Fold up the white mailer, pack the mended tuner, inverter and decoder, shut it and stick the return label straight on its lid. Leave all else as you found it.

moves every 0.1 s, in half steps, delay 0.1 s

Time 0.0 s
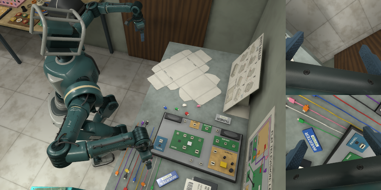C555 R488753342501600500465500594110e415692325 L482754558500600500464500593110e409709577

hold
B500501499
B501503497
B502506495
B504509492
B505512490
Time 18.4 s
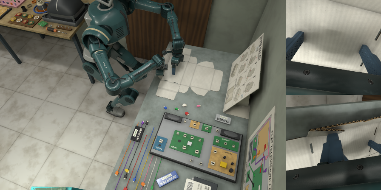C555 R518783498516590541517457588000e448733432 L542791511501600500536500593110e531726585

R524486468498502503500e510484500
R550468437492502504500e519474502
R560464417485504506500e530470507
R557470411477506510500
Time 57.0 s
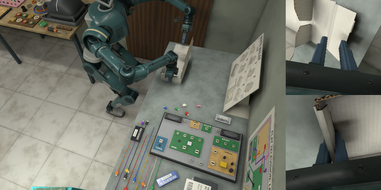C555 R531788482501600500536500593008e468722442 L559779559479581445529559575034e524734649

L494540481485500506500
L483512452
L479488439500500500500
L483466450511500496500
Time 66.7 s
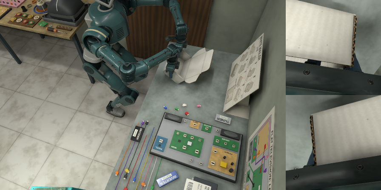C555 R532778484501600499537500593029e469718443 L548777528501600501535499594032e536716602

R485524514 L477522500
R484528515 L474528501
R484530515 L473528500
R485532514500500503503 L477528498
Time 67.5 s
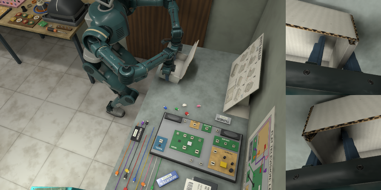C555 R527787486501600499537500593032e467721441 L541786531500600501535499594031e536720605

R493524510 L491518496
R496518509502498501500 L492510494
hold
hold
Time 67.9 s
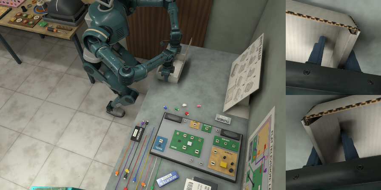C555 R526790486501600500537500593031e467722441 L540788531500600501536499593032e536722605

hold
L498500493
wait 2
R500504500 L503498500
R499500492 L508498506497502500469
L510498513
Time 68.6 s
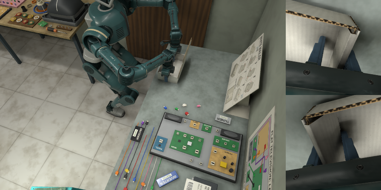C555 R526790486501600500537500593030e466722441 L540788531500600500536500593030e536722606

R499500494 L508498516
hold
hold
R500500500500500500500 L500500500
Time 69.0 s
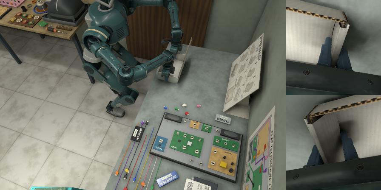C555 R526789485500600501536499593030e466722440 L542788533500600500536500593009e536722608

R500496500 L500506500496500492500
R500492500497500500500 L499512502494500485500
R501478498488500503500 L499514502496500489500
R502470497478500509497 L500512503
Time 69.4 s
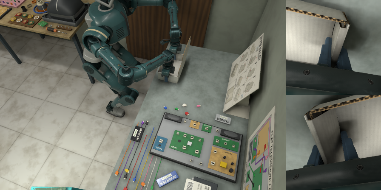C555 R525788486500600499536501593030e467721441 L541789533506600496536502593009e536722610

R500476493474500511500 L500514503
R499488492474500511473
R497492490484500505500
R500492497
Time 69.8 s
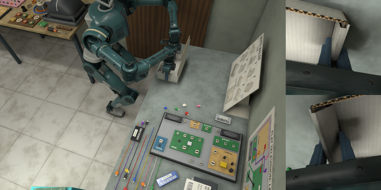C555 R525784483493598482536520591017e472718445 L542789533505600494536504593009e536722611

R498496499497500500500 L500512500506502495500
hold
hold
hold
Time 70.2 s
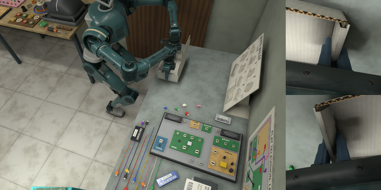C555 R525783483494599484536517592012e471718444 L542789533504600493536505593009e536723612

hold
R500504497492500504506
R501510498500500500500
R500516500511498496500 L499512502
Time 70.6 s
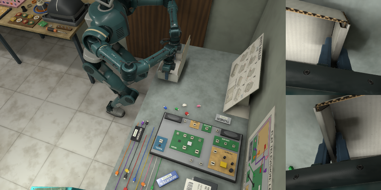C555 R525783483494599486536516592012e471719444 L542789533504600494536505593009e536722611

R499516502519498492500
R499516502520500493500
R500518500514500495506
R500520500
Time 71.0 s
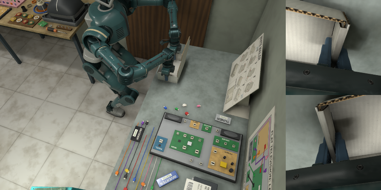C555 R525787483500600499536501593009e465722440 L541789533506600497536501593009e536722609

R500524500500500500506
R500532500
R498534499 L502512501
hold
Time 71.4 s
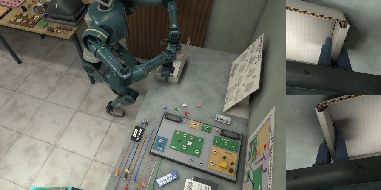C555 R525788483501600499536500593009e465723440 L541789533505600498536500593009e536722609

hold
hold
R498516499500500503515e500500500
R500508500e500496500
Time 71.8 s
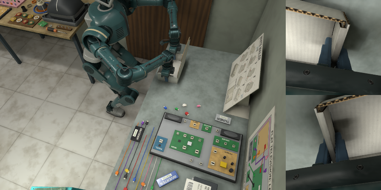C555 R525788483501600500536500593011e465722440 L541789533505600498536500593009e536722609

R500500500e500496500
R502488501e498494499
R501490498e497496498
Re498498499
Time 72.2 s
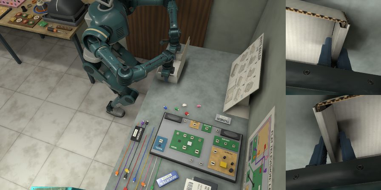C555 R525788484500600500536500593024e465722440 L541789533505600497536501593009e536722609

hold
hold
R500500500500500500476
hold
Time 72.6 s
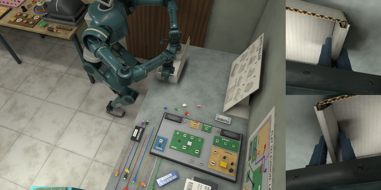C555 R525788483500600500536500593018e465722440 L541789533505600497536501593009e536722609

hold
R501500498
hold
hold
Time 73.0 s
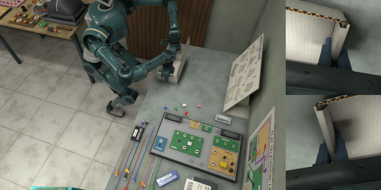C555 R525788483500600499536501593008e465722440 L541789533505600497536501593009e536722609

R501500498499498502500
R501504498492498504500
R501508496484498508500
R499510494474498511500
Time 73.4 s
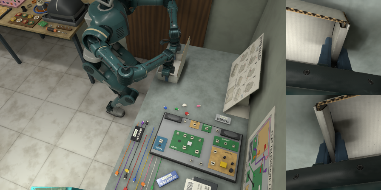C555 R526787483499600497536503593008e467721441 L541789533505600497536501593009e536722609

R496514492465500514500
R494516491459500514500
R494514491462500514500
hold
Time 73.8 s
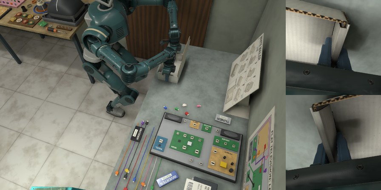C555 R525787483494598483535518592016e472720445 L541789533505600497535501594009e536722610

hold
hold
R498512499486500505516
R500508500492500504500
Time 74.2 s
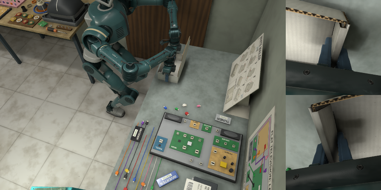C555 R525788482493598482535520592023e472721445 L541789533505600497536501593009e536722609

R503498500497500500500e506488505
R501490498502500497500e493486492
R499488502514500495500
R500488503522500491500
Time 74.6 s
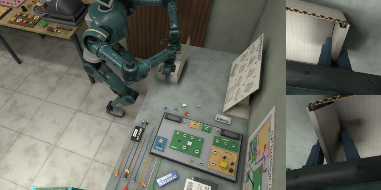C555 R525787483495599486535515592033e471719444 L541789533505600497536501593009e536723610

R500492503518500493500
hold
hold
hold
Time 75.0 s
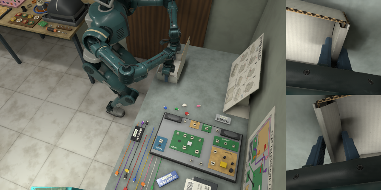C555 R525786483498600494536506593032e468720441 L541789533505600497536501593009e536722610

hold
hold
R498502499
hold
hold
R500500500
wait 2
R499498502
